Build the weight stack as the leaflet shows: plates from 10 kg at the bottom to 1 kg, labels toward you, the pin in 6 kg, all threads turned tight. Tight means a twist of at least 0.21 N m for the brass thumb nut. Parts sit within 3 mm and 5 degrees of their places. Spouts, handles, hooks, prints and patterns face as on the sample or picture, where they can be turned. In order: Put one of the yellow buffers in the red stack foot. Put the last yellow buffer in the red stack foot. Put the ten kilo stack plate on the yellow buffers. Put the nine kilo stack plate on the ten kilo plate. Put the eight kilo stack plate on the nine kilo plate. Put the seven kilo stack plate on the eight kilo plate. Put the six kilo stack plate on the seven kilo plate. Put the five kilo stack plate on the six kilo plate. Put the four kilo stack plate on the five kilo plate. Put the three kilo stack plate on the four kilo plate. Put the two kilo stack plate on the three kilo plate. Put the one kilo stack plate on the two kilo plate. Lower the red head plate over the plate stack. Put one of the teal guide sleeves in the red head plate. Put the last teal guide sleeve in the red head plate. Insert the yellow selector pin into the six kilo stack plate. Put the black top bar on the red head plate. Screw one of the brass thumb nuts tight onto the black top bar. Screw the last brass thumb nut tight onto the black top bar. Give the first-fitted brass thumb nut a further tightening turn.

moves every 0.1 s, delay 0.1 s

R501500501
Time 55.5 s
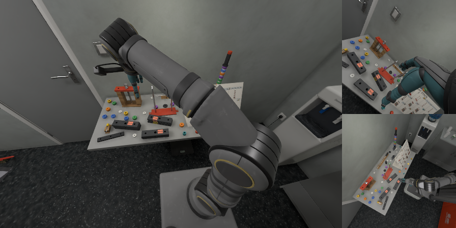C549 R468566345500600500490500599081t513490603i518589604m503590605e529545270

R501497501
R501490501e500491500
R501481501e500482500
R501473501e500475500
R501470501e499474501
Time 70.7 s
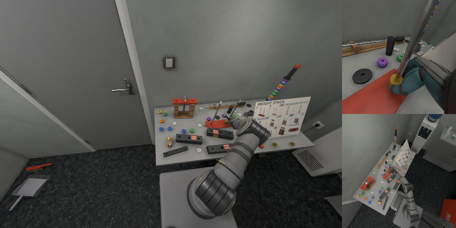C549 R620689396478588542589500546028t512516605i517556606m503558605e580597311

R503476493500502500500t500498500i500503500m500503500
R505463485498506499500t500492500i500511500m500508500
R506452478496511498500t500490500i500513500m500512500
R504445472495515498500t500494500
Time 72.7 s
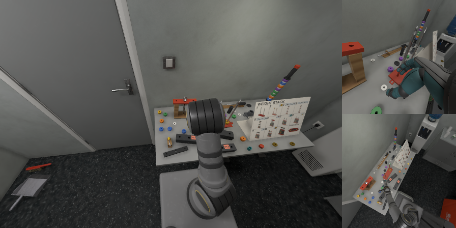C549 R550655378482587546592499539052t512507605i517571606m503572605e518555296

R435502500503493502500e478502489
R435502500503493501500e480503490
R435503500503493501500e480505492
R435505503503492502500
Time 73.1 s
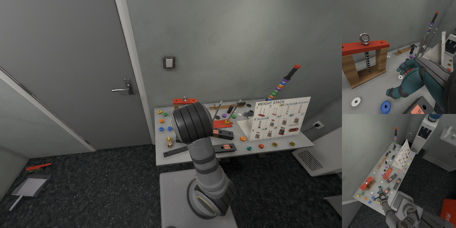C549 R526656378476585547588499547052t512507605i517571606m503572605e510557293

R437507509503491502500
R441511518503490502500
R445514527502488502500
R453519537502486503500
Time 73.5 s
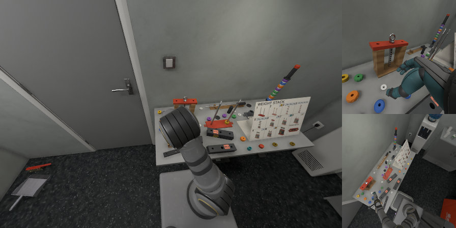C549 R506658381471583548584498555052t512507605i517571606m503572605e504560294

R461522545502485503500
R469525551502485503500
R474526555502485502500
R477526557501484502500
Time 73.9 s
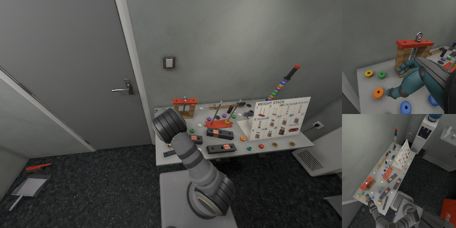C549 R489667398459581543571499570052t512507605i517571606m503572605e499576308

R478526557501484503500
R479526557501484503500
R481526556502486503500
R485529545502488502500
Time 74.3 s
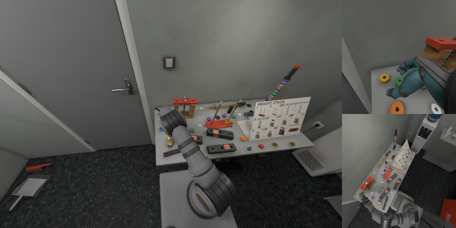C549 R480677418449579534556500583052t512507605i517571606m503572605e504595321

R491531532501492501500
R496523517501495501500
hold
hold
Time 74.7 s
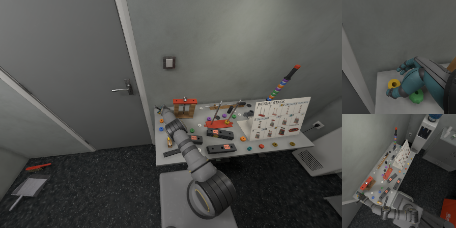C549 R476686428445578530548500588052t512507605i517571606m503572605e506612324

hold
hold
R501506500t500503500i500498500m500497500
R501512500t500506500i500496500m500495500
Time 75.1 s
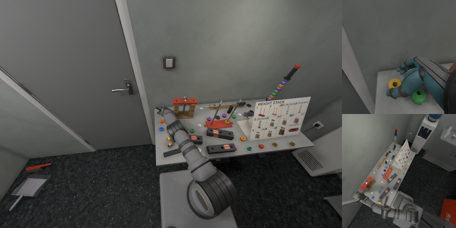C549 R476687429445578530547500588052t512507605i517571606m503571605e507613325

R500514500m500495500
R500511500t500505500i500496500m500495500
Rt500504500i500495500m500495500
Rt500504500i500495500m500495500
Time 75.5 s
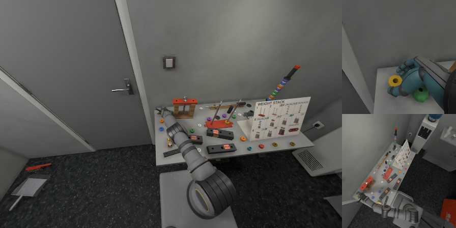C549 R476691429445578530547500588042t512512605i517567606m503566605e508618325

R501500500t500504500i500494500m500495500
Rt500504500i500494500m500495500
Rt500504500i500494500m500495500
Rt500504500i500493500m500495500
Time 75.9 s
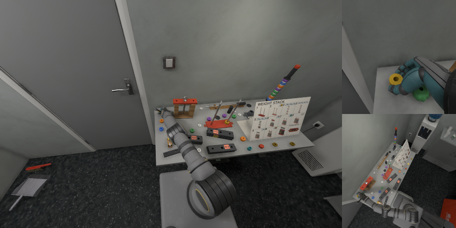C549 R476692429445578530547500588030t512517605i517560606m504560605e508619325

Rt500499500i500499499m500495500
Rt500504499i500496499m500500499
R501496500t501510498i500494498m500500499
R501491500t501515497i500492498m500499499
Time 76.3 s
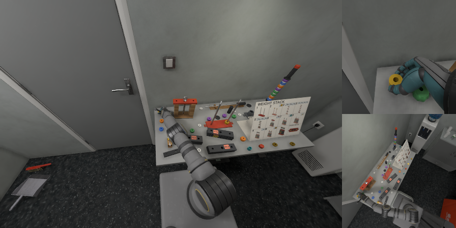C549 R476692429445578530547500588029t512516605i517558605m504557605e508619325

R501479500i500492498m500497499
R502468498500501500500i500491498m500496499
R505454493499503500500t501508499i500494499m500497500
R508445487499505500500
